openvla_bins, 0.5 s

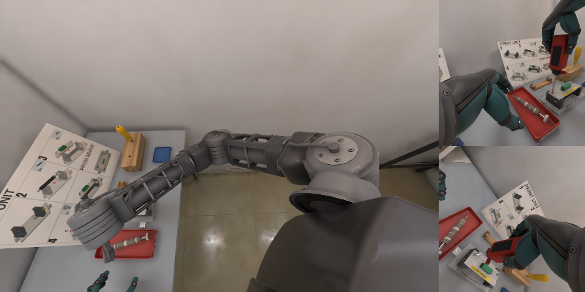R -347 198 506, -1 12 99, -100 8 -2, 37, tips 14 19 124, 20 71 126, 4 72 125, -13 70 121. L -307 410 491, -9 -7 99, 96 25 11, 72, tips 15 -3 124, 21 -90 125, 4 -90 125, -13 -91 121. Camera 1591, 0 -48 -88

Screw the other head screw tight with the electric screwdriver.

130 129 127 127 109 99 59 125 121 130 128 130 128 128 130 128 128 129 129 128 128 128 128 128 128 191 128 128 128 128 128 128 128 128 128 128 128 128
